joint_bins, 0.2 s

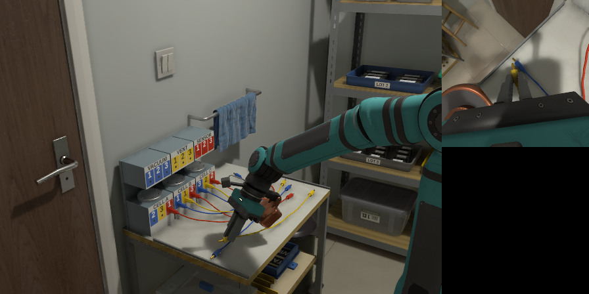R joints -1 -7 130 39 57 82, 544 121 62, 9 52 -85, 98 -22 -3, 12. Base. Camera -283 763 769, 74 -55 -39, -61 -79 -2

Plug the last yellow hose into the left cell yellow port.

122 130 124 128 112 158 1 128 128 128
